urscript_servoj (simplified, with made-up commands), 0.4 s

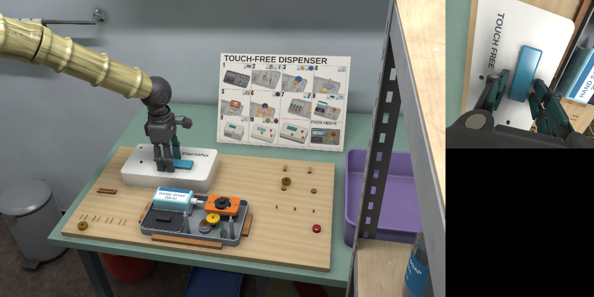R joints 127 -10 -38 98 49 -50 45, 745 -451 88, 0 0 -100, -98 17 0, 50. Torso joints 597. Base. Camera -252 -736 866, 80 10 -59, 6 -99 -8
servoj([2.2122, -0.1746, -0.6634, 1.7117, 0.8548, -0.8673, 0.7867])
rq_move(142)
set_torso([0.597])
set_base([0.000, 0.000, 0.0000])

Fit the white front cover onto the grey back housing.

servoj([2.2128, -0.1744, -0.6640, 1.7110, 0.8538, -0.8687, 0.7873])
rq_move(201)
set_base([0.000, 0.000, 0.0001])
